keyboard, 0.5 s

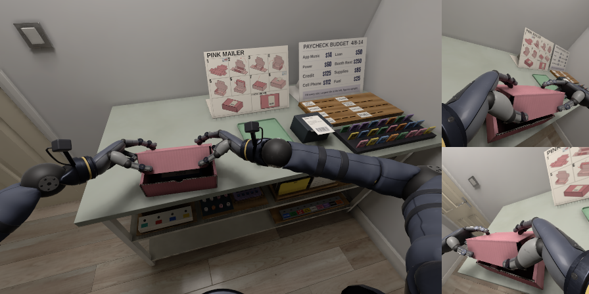R -59 393 378, -88 45 -15, -18 -3 98, 73, tips 16 6 126, 23 93 127, 6 94 126, -10 40 59, -21 40 53. L -210 392 355, 88 45 13, 14 3 -99, 71, tips 16 -6 126, 23 -92 127, 7 -93 126, -9 -40 58, -21 -40 53. Base. Head -12 45. Camera 1329, 0 70 71, 100 0 0

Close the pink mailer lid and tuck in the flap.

R> f4 w2 i7 j1 x13 thumb 0 6 -1 index 0 -5 0 middle 0 -4 -1 ring 0 1 -1 little -1 2 -2 L> f4 w2 i7 j1 x15 thumb 1 -8 -2 index 0 6 -1 middle 0 6 -2 ring -1 -2 -2 little -1 -2 -2
